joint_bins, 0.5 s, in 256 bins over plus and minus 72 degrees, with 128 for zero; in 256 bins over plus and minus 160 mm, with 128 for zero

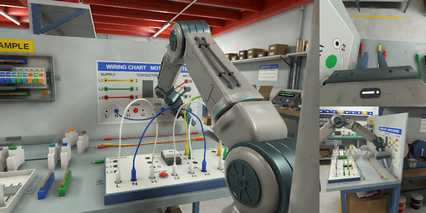R joints 5 42 -10 80 -43 57 -77, 643 -270 80, -2 -68 -74, -100 2 1, 28. Torso joints 472. Base. Camera -118 289 292, 88 -45 -14, -45 -89 2

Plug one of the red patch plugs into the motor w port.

118 132 108 145 89 87 146 64 128 128 128 128
